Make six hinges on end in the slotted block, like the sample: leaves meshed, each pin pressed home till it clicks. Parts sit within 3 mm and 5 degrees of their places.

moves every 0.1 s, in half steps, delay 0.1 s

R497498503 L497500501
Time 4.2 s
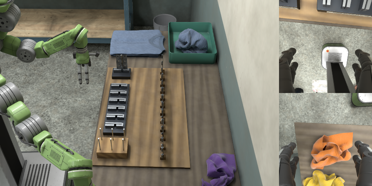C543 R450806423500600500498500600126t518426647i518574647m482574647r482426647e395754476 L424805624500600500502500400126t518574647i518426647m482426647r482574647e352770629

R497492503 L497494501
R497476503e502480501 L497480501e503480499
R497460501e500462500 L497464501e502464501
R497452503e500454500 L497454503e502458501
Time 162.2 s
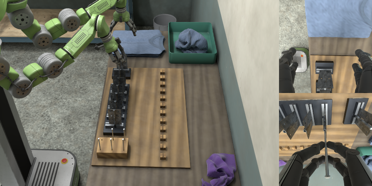C543 R474784624542591500504498600001t518493647i518509647m482507646r482494646e393754575 L473788697500600507600500496126t519574646i518426647m482426646r482574647e405743659

R499536497
R499534497
R497534497
R497530497t500505498i500492496
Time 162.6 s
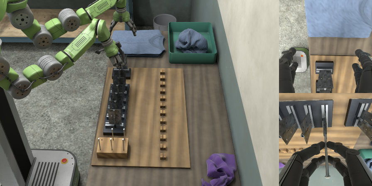C543 R474792624541591500504498600001t518493647i518509647m482507646r482494646e393757574 L473788697500600507600500496126t519574646i518426647m482426646r482574647e405743659

R496516499501500498500
hold
hold
hold
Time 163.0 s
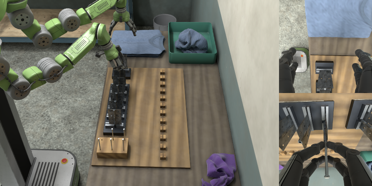C543 R474796624542591500504498600000t518493647i518509647m482507646r482494646e392759574 L473788697500600507600500496126t519574646i518426647m482426646r482574647e405743659

hold
hold
R499496496
hold
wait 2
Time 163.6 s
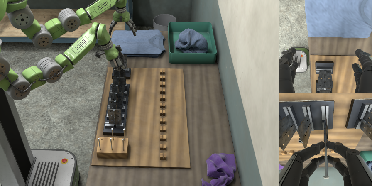C543 R474796624542591500504498600000t518493647i518509647m482507646r482494646e392759574 L473788697500600507600500496126t519574646i518426647m482426646r482574647e405743659

Rt500502499i500496499m500498499r500502499
Rt500501500i500499500m500499500r500501500
Rt500499500i500501500m500501500r500499500
Rt500498500i500502500m500502500r500498500
Rt500498500m500503500r500497500
Rt500497500i500503500m500503500r500497500
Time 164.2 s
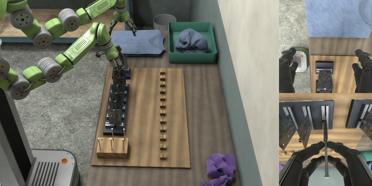C543 R474796624542591500504498600004t518491648i518511647m482509646r482493646e392759574 L473788697500600507600500496126t519574646i518426647m482426646r482574647e405743659

Rt500494499i500505499m500506500r500493500
Ri500503499
Ri500502500
Rt500499500
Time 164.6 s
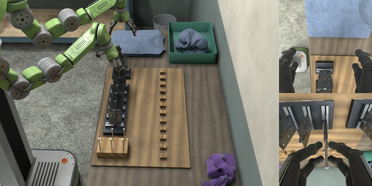C543 R474796624542591500504498600014t518485647i518515646m482514646r482486646e392759574 L473788697500600507600500496126t519574646i518426647m482426646r482574647e405743659

R496484499
R496456499
R497430497e512468510
R499414497e517460514
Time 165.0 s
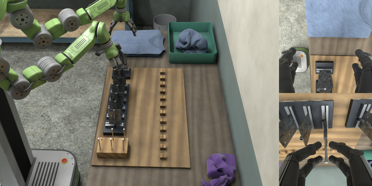C543 R474790624542591500504498600015t518484647i518515647m482515646r482485647e393756574 L473788697500600507600500496126t519574646i518426647m482426646r482574647e405743659

R497412491
R497414478
R496442453
R495484418
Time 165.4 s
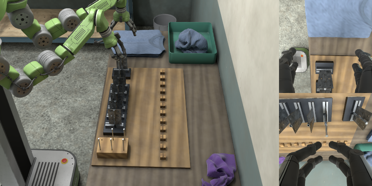C543 R474774622542591500504498600015t518484647i518515647m482515646r482485647e395749575 L473788697500600507600500496126t519574646i518426647m482426646r482574647e405743659

R492514394
R492522386
R492522388497500501500
R493522391
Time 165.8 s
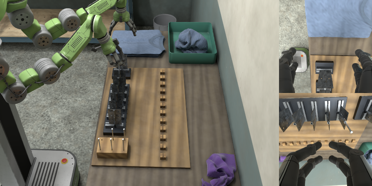C543 R473774602542591501504497600015t518484647i518515647m482515646r482485647e391755563 L473788697500600507600500496126t519574646i518426647m482426646r482574647e405743659

R492524393498502499500
R493524391498502499500e482538450 Le504498501
R493524391
R494522389
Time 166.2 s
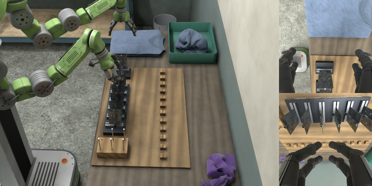C543 R472779576542591500504498600015t518484647i518515647m482515646r482485647e385765549 L473788697500600507600500496126t519574646i518426647m482426646r482574647e405743659

R494522389
R493522391
R492522393496500501500
R492524393
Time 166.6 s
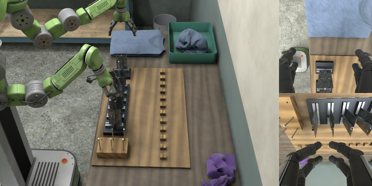C543 R471784552542591500504498600015t518484647i518515647m482515646r482485647e380770539 L473788697500600507600500496126t519574646i518426647m482426646r482574647e405743659

R492532394
R494544401
R493550416
R495544437
